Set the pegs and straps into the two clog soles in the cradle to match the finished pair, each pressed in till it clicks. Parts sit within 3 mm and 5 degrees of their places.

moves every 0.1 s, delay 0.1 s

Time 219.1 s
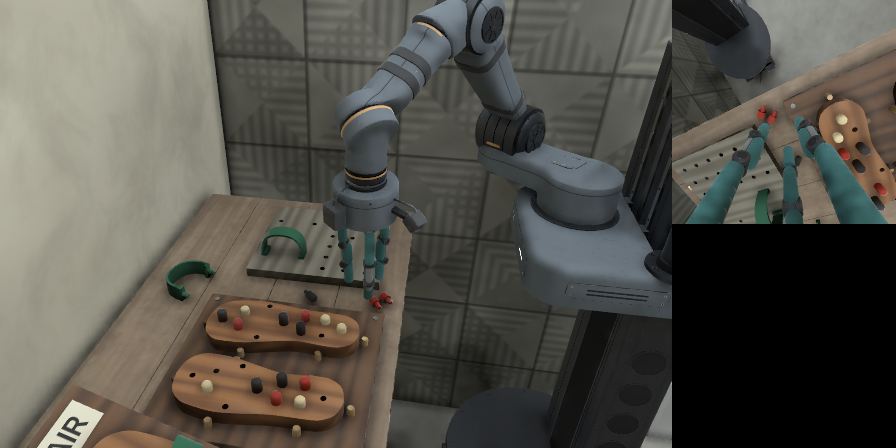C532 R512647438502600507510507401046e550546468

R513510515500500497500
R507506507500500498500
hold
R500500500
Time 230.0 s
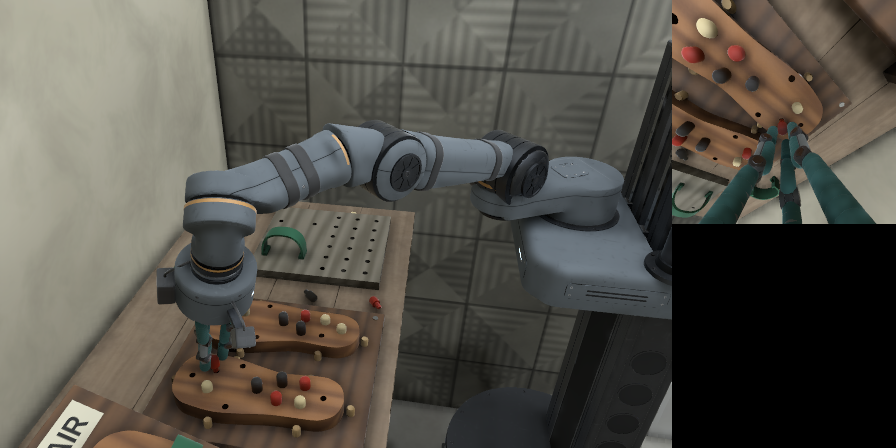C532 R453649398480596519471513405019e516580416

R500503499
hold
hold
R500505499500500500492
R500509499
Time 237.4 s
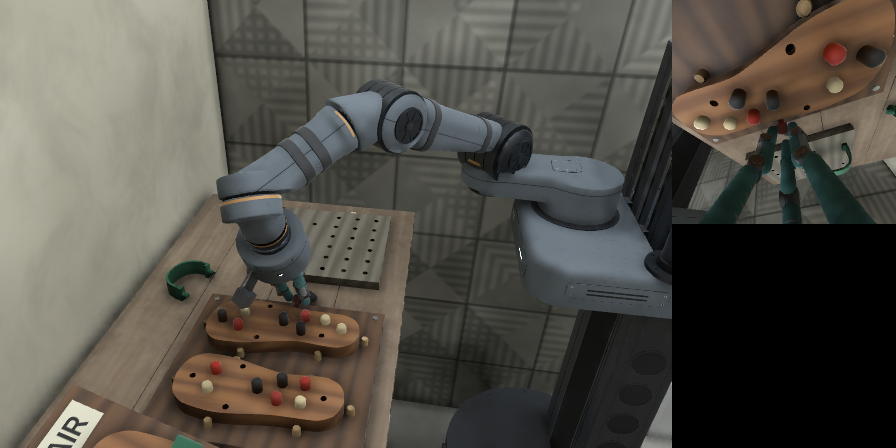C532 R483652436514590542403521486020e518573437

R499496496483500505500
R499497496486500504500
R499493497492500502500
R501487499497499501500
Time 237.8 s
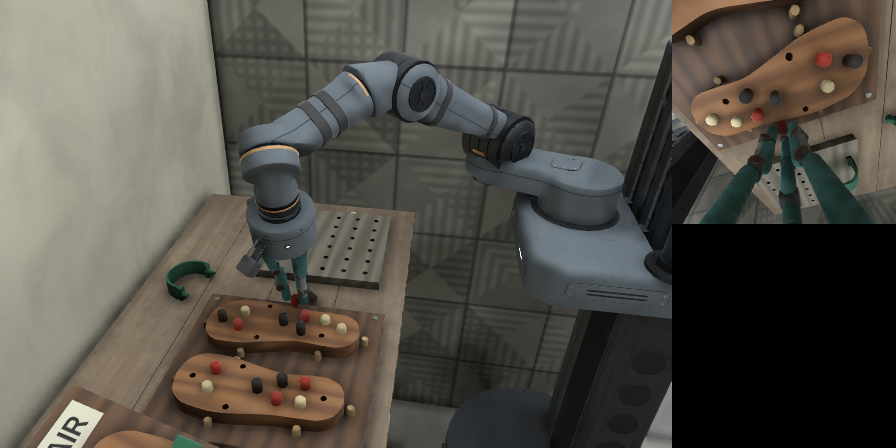C532 R482650435507598521402510482020e524567451

R502485496499493500500
R505486491500484500500
R508487484500472501500
R512488479501463502500
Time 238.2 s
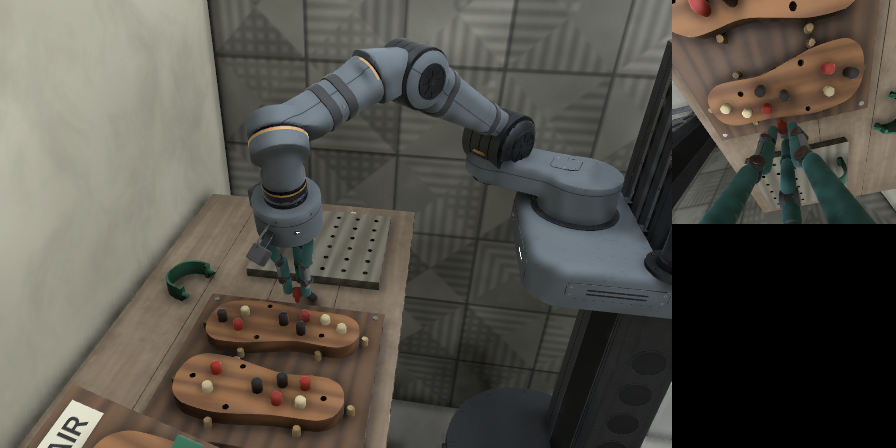C532 R484644432502598520407509465019e528562452

R513492478502460502500e524491494
R512497478504459502500
R511504478505461501500
R511508478505467501500
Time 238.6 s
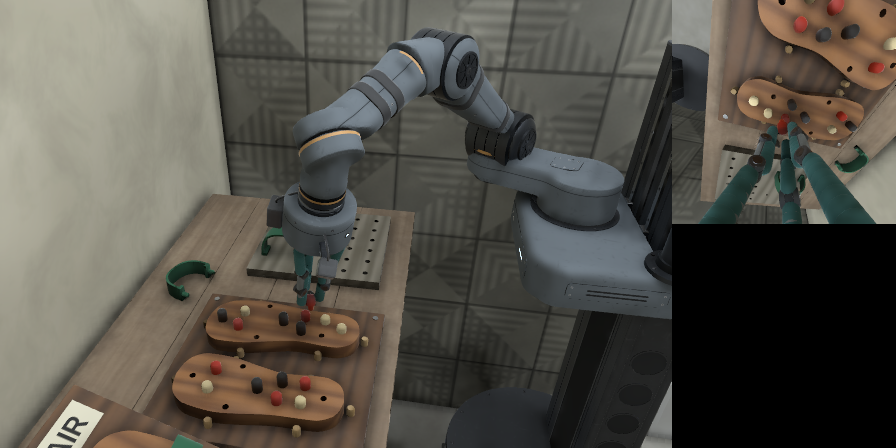C532 R488641424488597521437509423019e538558449

R509511481504476501500
R506511487502485501500
R503508493501493500500
R501503498
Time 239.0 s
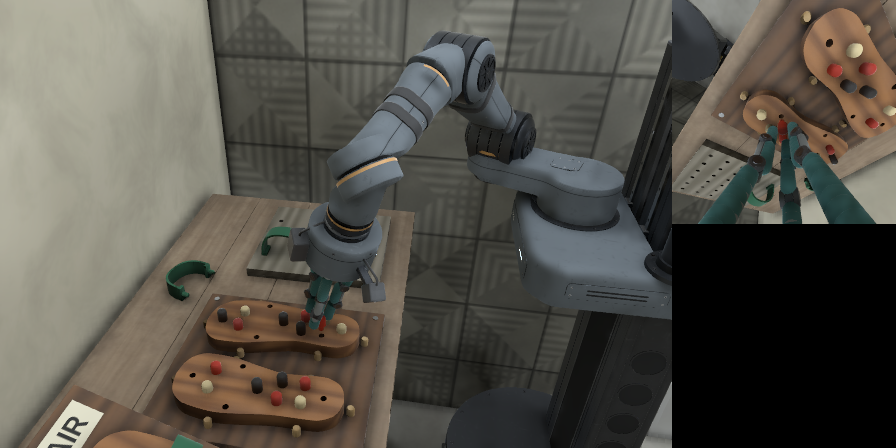C532 R492646415478595521472514405019e543558444

hold
hold
hold
R500503500499500499495
R500506499
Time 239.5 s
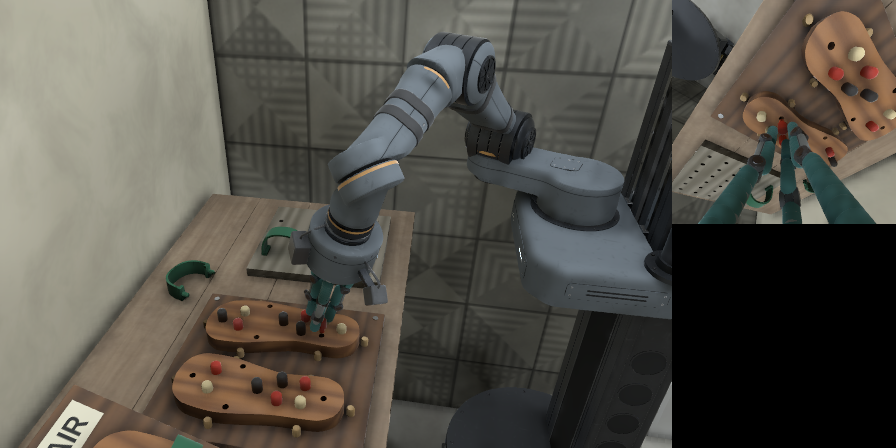C532 R492646415479595521472514405019e543558444

R499507501499500499500
R499506502
R499505502
R500504500
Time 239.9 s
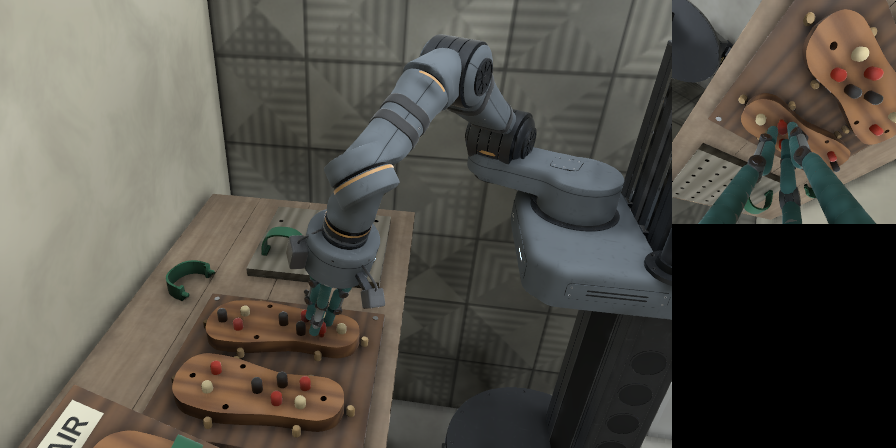C532 R492649415480596519472513405019e542559444

hold
hold
hold
R500505500500500500492
R500509500
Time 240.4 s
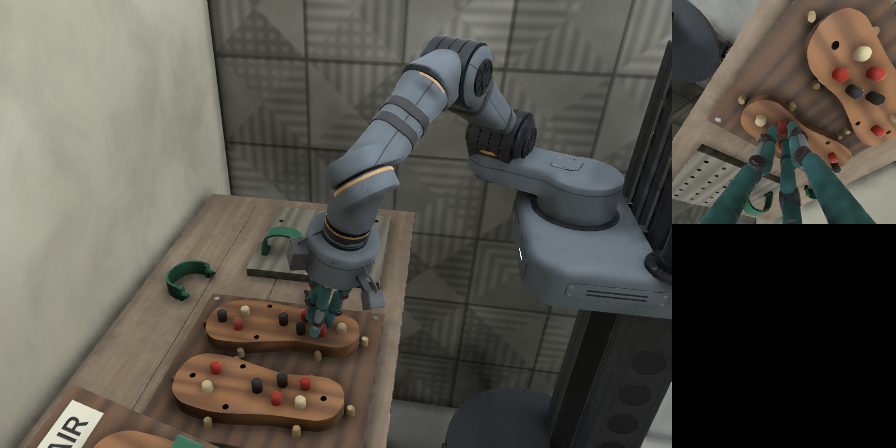C532 R492649415480596519472513405019e542559444

R500514500
R500516500
R500514500
hold
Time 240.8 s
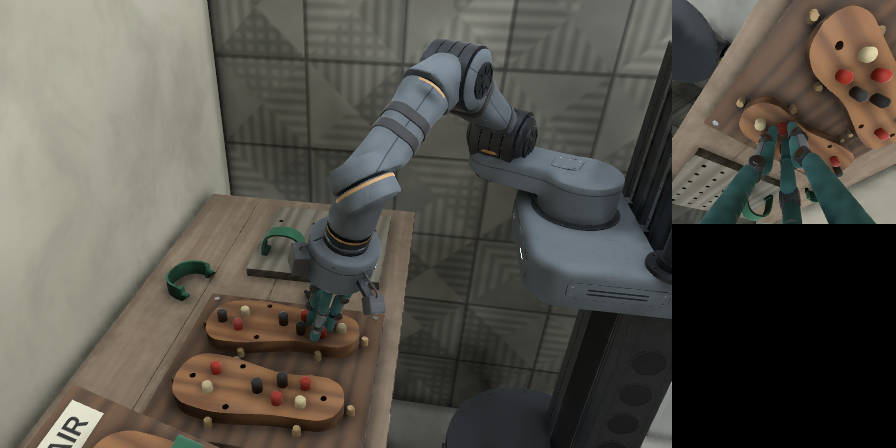C532 R492652415479596519472513405019e542560444

hold
hold
R500505500
R500501500500500500510
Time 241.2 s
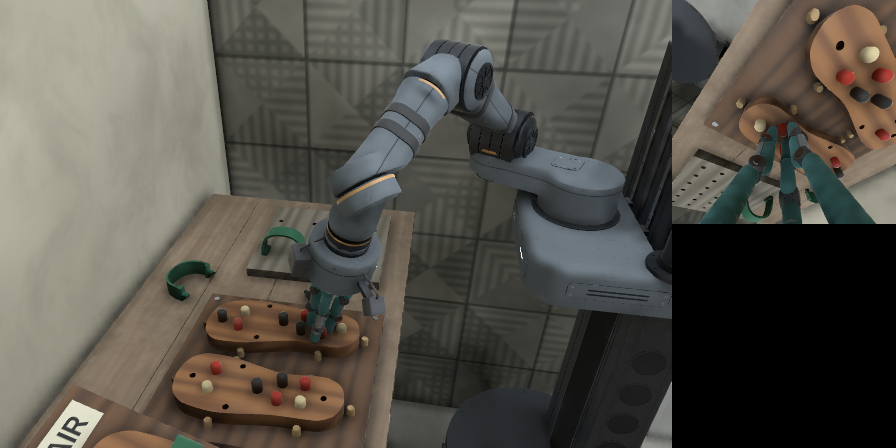C532 R492652415479596519472513405019e542561444

R500500500
hold
hold
R500499500
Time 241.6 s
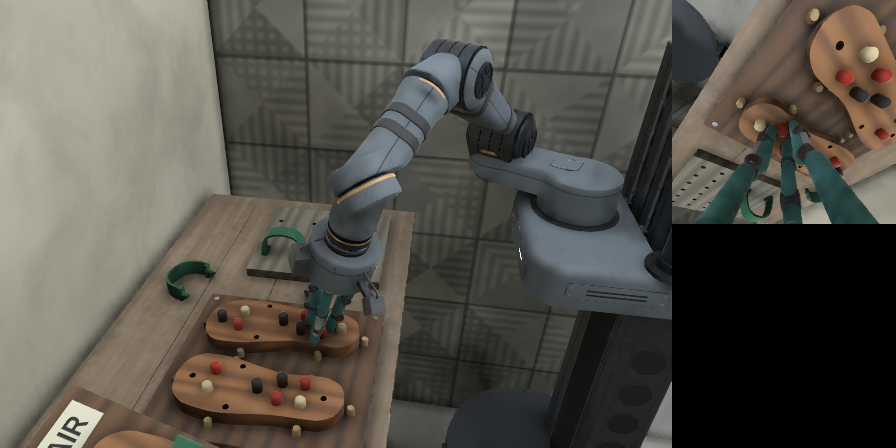C532 R492652415479596519472512405028e542560444

R500491500
R499481502499498499500
R496480512496489493500
R493485525492479487500
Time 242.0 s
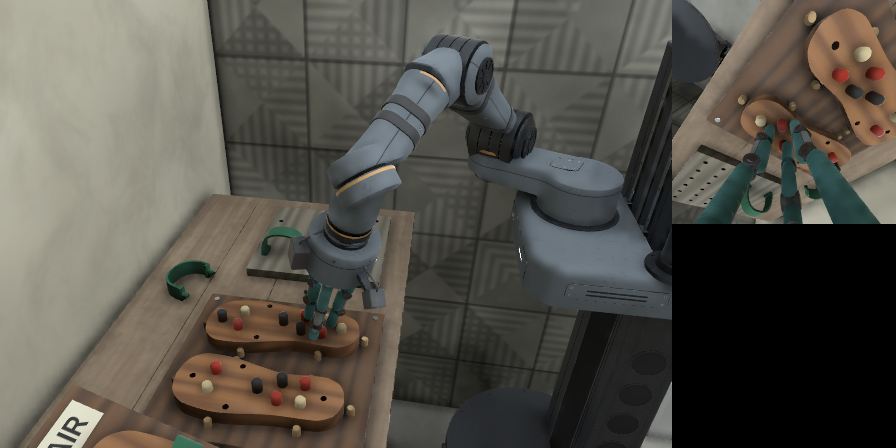C532 R492650415479596519472512405029e543558445

R490493535488472483500
R489498538485468483500
R488501539482467485500
R488503539480467486500
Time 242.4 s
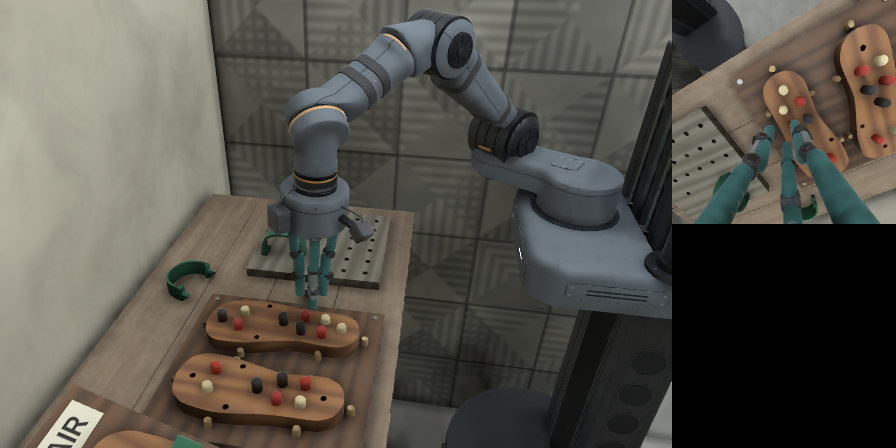C532 R489644427495600501506502400029e537554462

R489511539480469489500
R489520538481473493500
R492522530486481496500
R496518520492489498500
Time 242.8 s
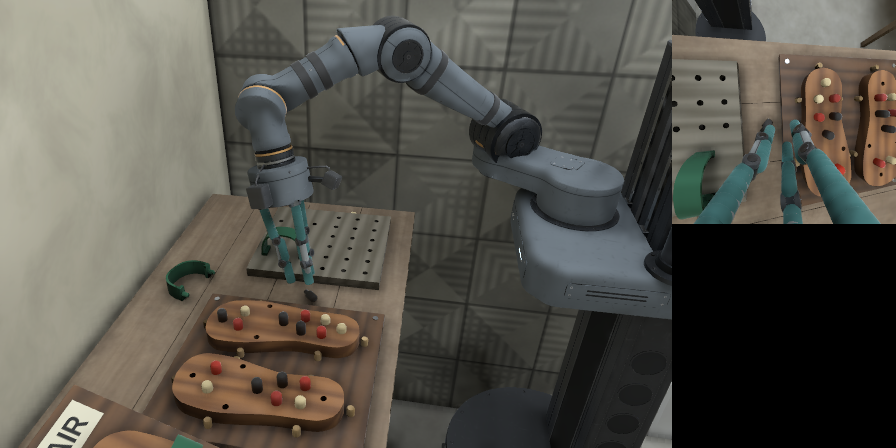C532 R485647443519595476548470418029e523561478

R498511508497495499500
hold
hold
hold
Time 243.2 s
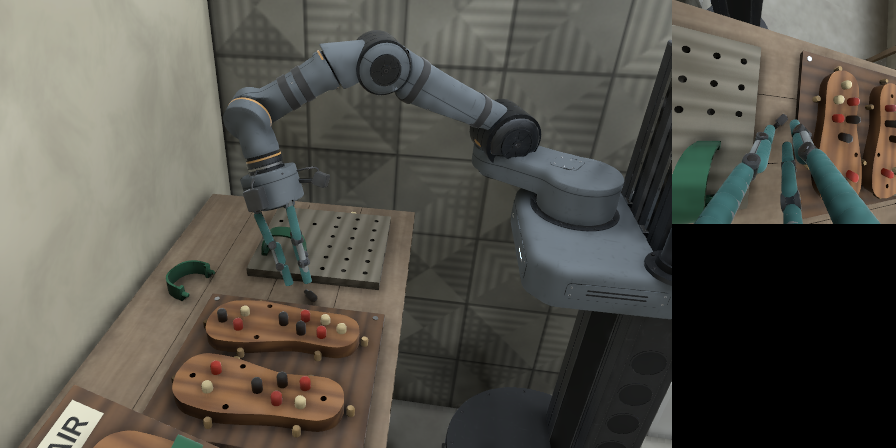C532 R483654451526591468557459429029e518567482

hold
R507504497500502501500e507499502
R513507494500505501500e513496503
R514510493e512498501
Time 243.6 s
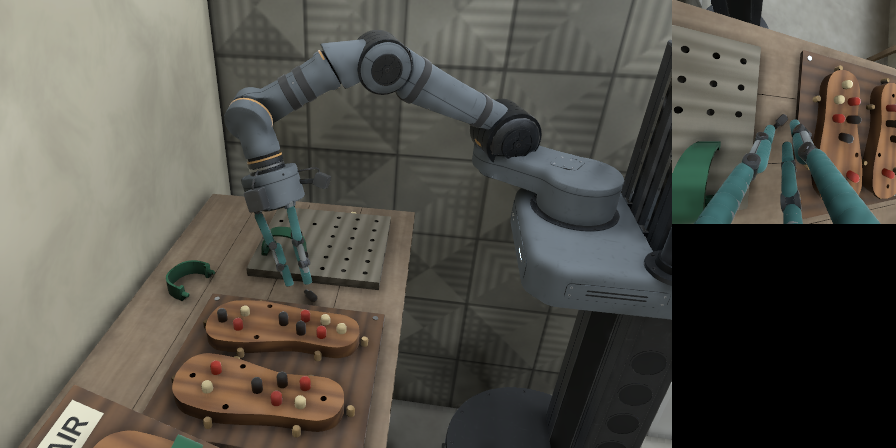C532 R484654450525591468557459428029e520566483

R510513493500502500500
R505514494
R503510496
R502505498
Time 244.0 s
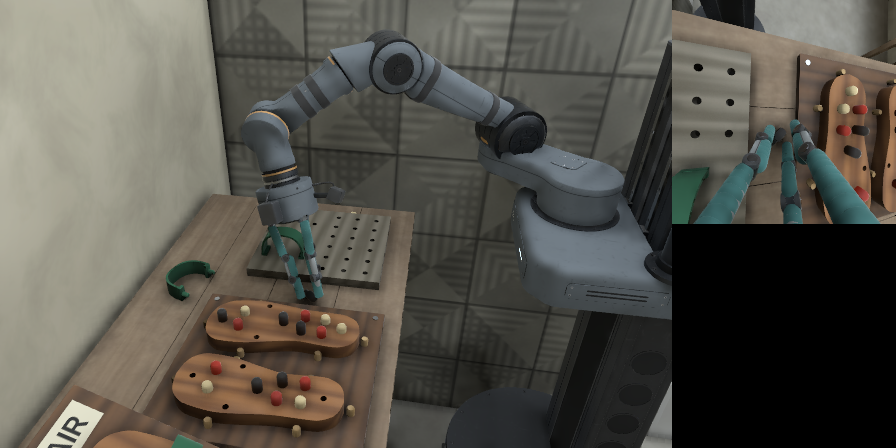C532 R488660447524592468554460426029e523567482

R501502500500500500488
hold
hold
hold
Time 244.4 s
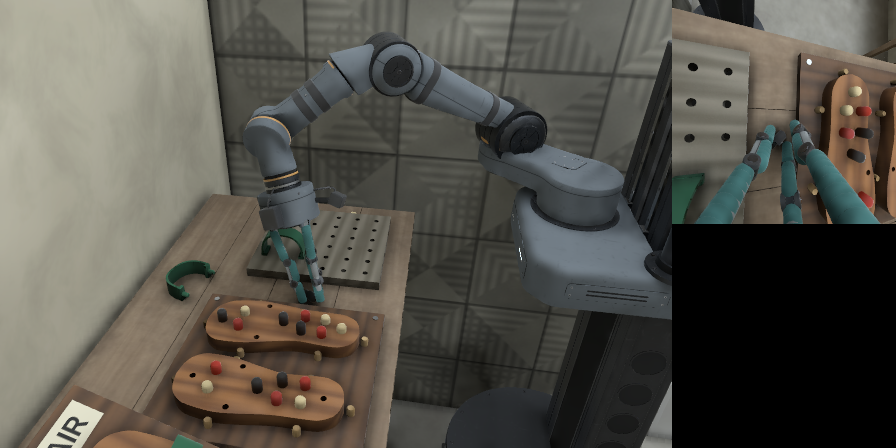C532 R489661447524592468554460426025e523567482

hold
hold
R500498500
R500489501500501500500
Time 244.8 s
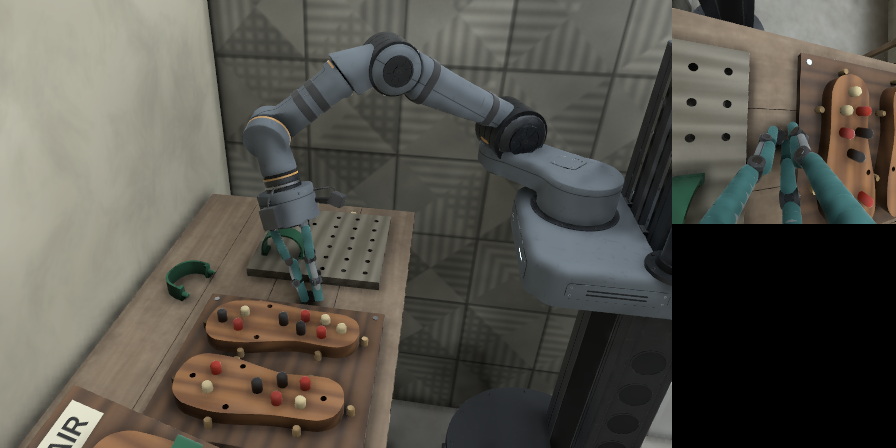C532 R489661447524592467554460426019e523567482

R500478503501504500500
R500469514503512501500
R502466527505522501500
R503476540505531501500
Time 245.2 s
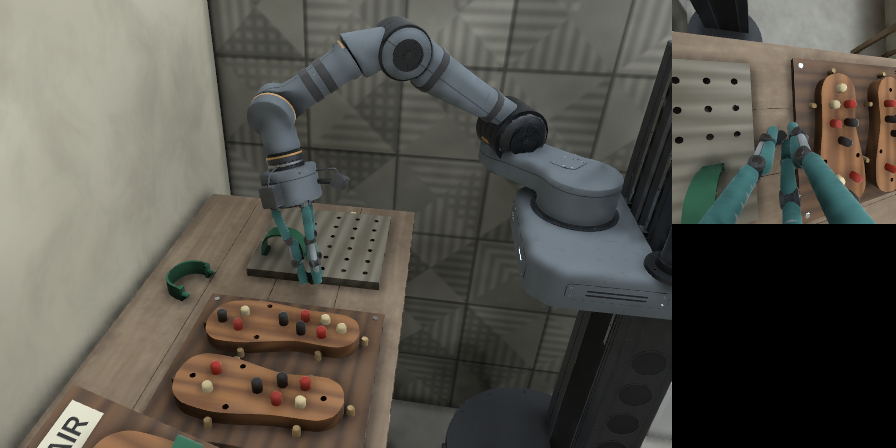C532 R489653449520592468548462421019e527561484

R502489547504538502500
R502497549502540502500
R503499550500541502500
R503500549498541502500
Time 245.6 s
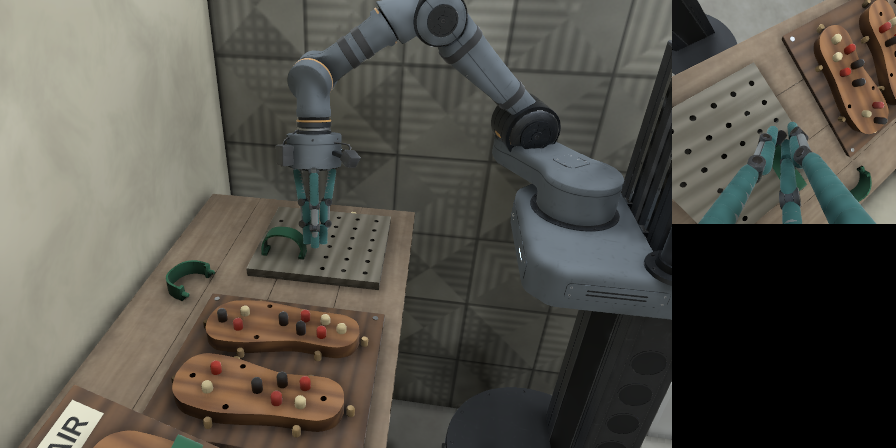C532 R490646469500595467501467405019e543551497

R502502549496540502500e532493526
R502511542495534501500e524501522
R502520532495525501500
R500524518497515501500
